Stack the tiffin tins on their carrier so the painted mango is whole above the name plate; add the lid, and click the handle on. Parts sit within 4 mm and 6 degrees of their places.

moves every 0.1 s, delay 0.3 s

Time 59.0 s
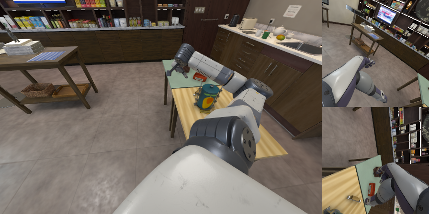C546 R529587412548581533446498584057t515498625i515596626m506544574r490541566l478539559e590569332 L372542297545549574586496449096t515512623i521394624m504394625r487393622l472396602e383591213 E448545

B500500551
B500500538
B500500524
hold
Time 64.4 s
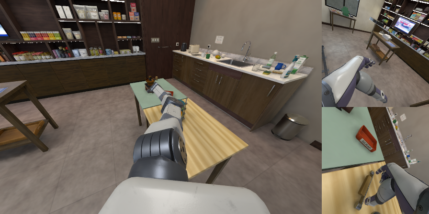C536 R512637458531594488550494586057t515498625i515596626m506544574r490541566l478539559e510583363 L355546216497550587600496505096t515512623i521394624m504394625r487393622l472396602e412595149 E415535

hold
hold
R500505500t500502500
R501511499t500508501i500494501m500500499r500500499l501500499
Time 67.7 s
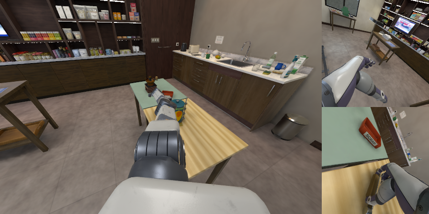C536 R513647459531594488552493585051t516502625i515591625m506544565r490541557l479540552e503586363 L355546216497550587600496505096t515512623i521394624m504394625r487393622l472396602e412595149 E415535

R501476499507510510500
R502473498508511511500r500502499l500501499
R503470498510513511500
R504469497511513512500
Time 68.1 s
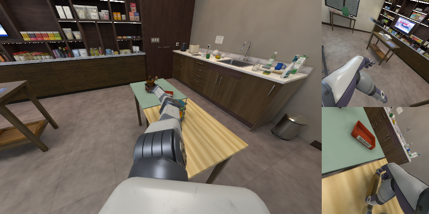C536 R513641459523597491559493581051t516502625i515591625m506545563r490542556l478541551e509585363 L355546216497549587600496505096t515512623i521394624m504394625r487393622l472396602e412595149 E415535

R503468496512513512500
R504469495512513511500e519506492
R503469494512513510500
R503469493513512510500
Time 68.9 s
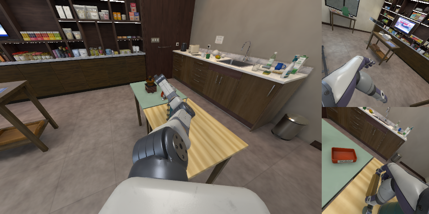C536 R515615456494597523585493552051t516502625i515591625m506545563r490543556l478542550e526590356 L355546216497550587600496505096t515512623i521394624m504394625r487393622l472396602e412595149 E415535

R505471483516510508500
R506473479517510507500
R507475476517509507500
R508478472518508506500
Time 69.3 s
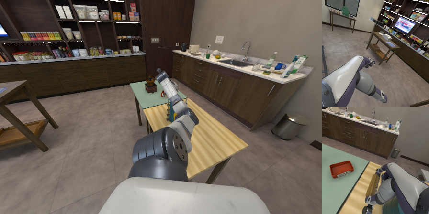C536 R516604452488590542592494539051t516502625i515591625m506545563r490543556l478542550e529595352 L355546216497550587600496505096t515512623i521394624m504394625r487393622l472396602e412595149 E415535

R509482469518508506500e512524475
R510488466518508506500e513526470
R510494464519507505500t500525499e512528465
R511500463519506505500e510531459
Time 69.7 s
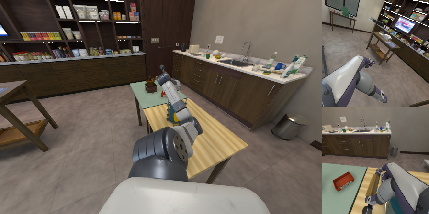C536 R519594443487576564596495526051t516502625i515591625m506545563r490543556l478542550e534603345 L355546216497550587600496505096t515512623i521394624m504394625r487393622l472396602e412595149 E415535

R511504462519506504500e508531455
R510507465518505504500e505529454
R509508469517504503500e503525456
R507509475514503503500e501520463
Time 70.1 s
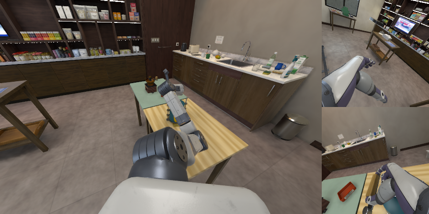C536 R524591428489553584599497515051t515502624i515591625m506545563r490543556l478542550e539617327 L355546216497550587600496505096t515512623i521394624m504394625r487393622l472396602e412595149 E415535

R505507482510503502500e500514472
R502504489506501501500
R501502495503501500500
R501501498
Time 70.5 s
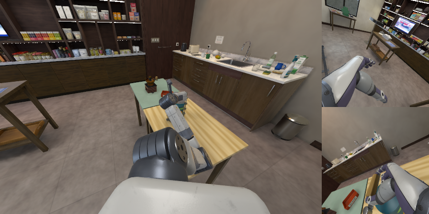C536 R527593418492536593600498510051t515502624i515591625m506545563r490543556l478542550e540624314 L355546216497550587600496505096t515512623i521394624m504394625r487393622l472396602e412595149 E415535

hold
hold
hold
R501504499501500501500t502532498i502468497
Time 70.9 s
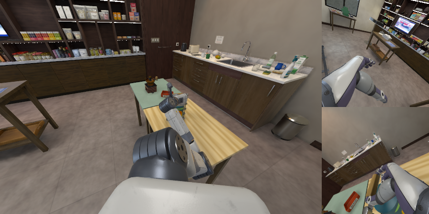C536 R527594416493532594600498508051t515502624i515591625m506545563r490543556l478542550e540626310 L355546216497550587600496505096t515512623i521394624m504394625r487393622l472396602e412595149 E415535

R501507499t502534497i502466496
R501509499501499501500
R500507499t502535497i503466496
R500508499
R500507500
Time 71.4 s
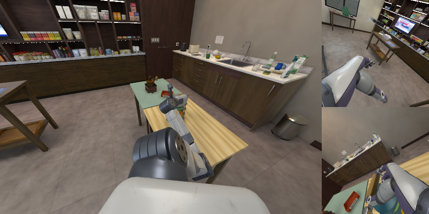C536 R528595416493531595600499508051t515502625i514590625m506545563r490543556l478542550e539627308 L355546216497550587600496505096t515512623i521394624m504394625r487393622l472396602e412595149 E415535

R500508500
R500508500
R501509500e501501496
R502511500e502501495
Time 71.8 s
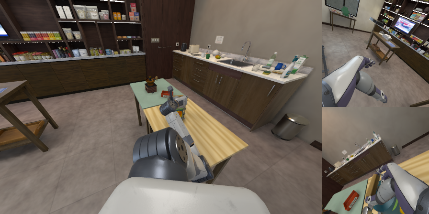C536 R528598416492531595600499509051t515502625i514590625m506545563r490543556l478542550e539628306 L355546216497550587600496505096t515512623i521394624m504394625r487393622l472396602e412595149 E415535

R503514499e501501493
R504516500e500502492
R504517501498501501500e499502493
R504517501
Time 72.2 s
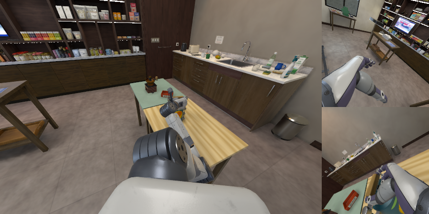C536 R528600416492530595600499509051t517501625i516590625m506545563r490543556l478542550e539628305 L355546216497549587600496505096t515512623i521394624m504394625r487393622l472396602e412595150 E415535

R503516502
R503515502
hold
hold
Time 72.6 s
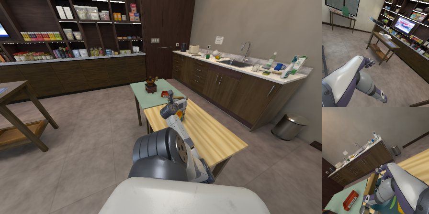C535 R528602416492529595600498509052t523501625i518589626m506545563r490543556l478542550e539629304 L355547216498549587600496505096t515512623i521394624m504394625r487393622l472396602e413595150 E415535

R503517502
R503520503
R503523503t493535497
R504523504
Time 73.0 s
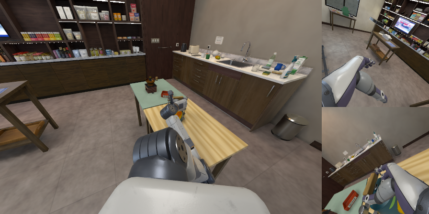C535 R528602416492529595600498509052t524501625i518589626m506545563r490543556l478542550e539629303 L355547216498549587600496505096t515512623i521394624m504394625r487393622l472396602e413595150 E415535

hold
hold
hold
R502513505
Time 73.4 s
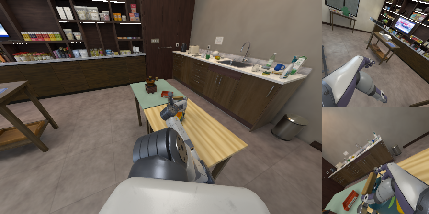C535 R528604417492528596600498509052t529500624i520589626m506545563r490543556l478542550e538630303 L355547216498549587600496505096t515512623i521394624m504394625r487393622l472396602e413595151 E415535

R500506505e501498506
R498499505
R498495505
R497494504
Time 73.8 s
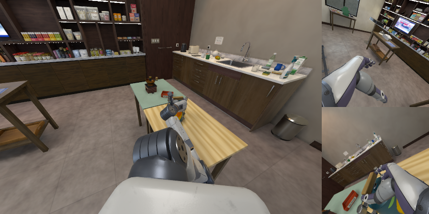C535 R528604417492529595600498509052t528501624i520589626m506545563r490543556l478542550e538630303 L355547216498549587600496505096t515512623i521394624m504394625r487393622l472396602e413595151 E415535

R497494503t498535497
hold
Rt502535497i504466496
hold
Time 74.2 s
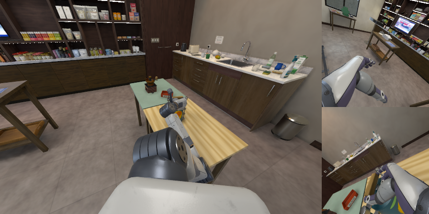C536 R527601416492531595600499509051t519501625i514590625m506545563r490543556l478542550e538629305 L355546216497549587600496505096t515512623i521394624m504394625r487393622l472396602e412595149 E415535

hold
hold
R500500500500500500500t503535497
hold
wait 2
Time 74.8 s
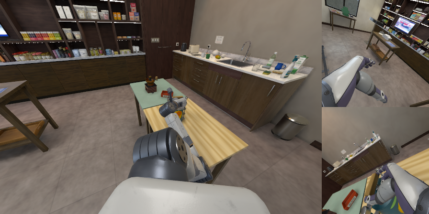C536 R527601416492532595600500508051t519501625i513590625m506545563r490543556l478542550e538629305 L355546216497550587600496505096t515512623i521394624m504394625r487393622l472396602e412595149 E415535

hold
Rt502525499i502476499
Rt501507500i501493500
Rt500499500i500501500
Rt500497500i500503500
Rt500496500i500504500
hold
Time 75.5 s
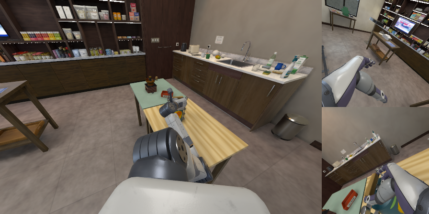C536 R527601416492532594600500508053t519500624i513591625m506545563r490543556l478542550e538629305 L355546216497549587600496505096t515512623i521394624m504394625r487393622l472396602e412595149 E415535

Rt499500500i501503500m500499502r500499501l500499501
Rt498501500m500499506r500499502l501497503
R500499500t497501500m500498507r500498506l500499504
R500493498i501500500m500499507r500499504l500499503
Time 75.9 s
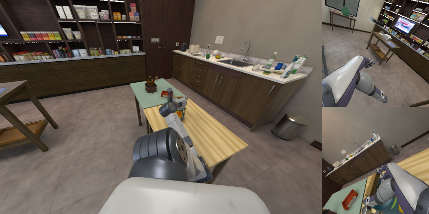C536 R527601416492532595600500508059t519496624i513595625m506545563r490543556l478542551e538629305 L355546216497550587600496505096t515512623i521394624m504394625r487393622l472396602e412595149 E415535

R499485496t498500500m500500506r500499507l501500506
R499478492r500499505e504496506
R499474487r500499503e506495506
R497470480r500500502e506495506
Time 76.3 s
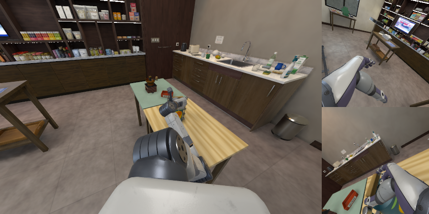C536 R527598415492532595600500508057t516497624i515596625m506543572r490541562l478539555e538628306 L355546216497550587600496505096t515512623i521394624m504394625r487393622l472396602e412595149 E415535

R494468474r500500501e504496505
R491468469e502497505
R490472468e502497506
R492480474
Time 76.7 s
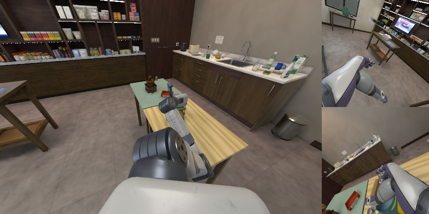C536 R526589410492532595600500508058t516497624i515596625m506543574r490540566l479540559e539627308 L355546216497550587600496505096t515512623i521394624m504394625r487393622l472396602e412595149 E415535

R495488482
R497494492
R499498498
hold
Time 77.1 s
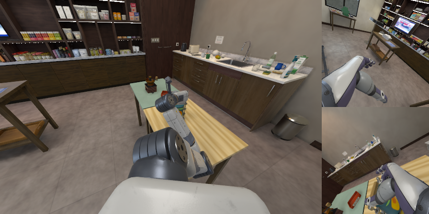C536 R523578398492532595600500508058t516497624i515596625m506543574r490540566l479540559e540626311 L355546216497549587600496505096t515512623i521394624m504394625r487393622l472396602e412595149 E415535

hold
hold
hold
hold
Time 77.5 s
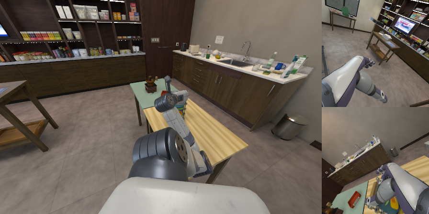C536 R522578397492532595600500508058t516497624i515596625m506543574r490540566l479540559e540626311 L355546216497550587600496505096t515512623i521394624m504394625r487393622l472396602e412595149 E415535

hold
hold
hold
hold
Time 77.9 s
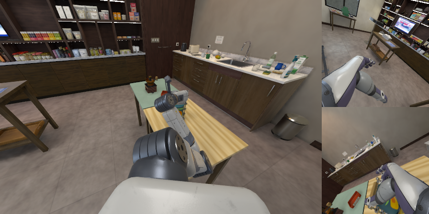C536 R522578397492532595600500508058t516497624i515596625m506543574r490540566l479540559e540626311 L355546216497550587600496505096t515512623i521394624m504394625r487393622l472396602e412595149 E415535

hold
hold
hold
hold
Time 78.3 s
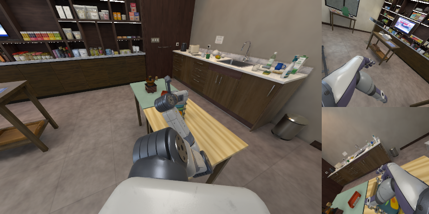C536 R522578397492532595600500508058t516497624i515596625m506543574r490540566l479540559e540626311 L355546216497550587600496505096t515512623i521394624m504394625r487393622l472396602e412595149 E415535

done
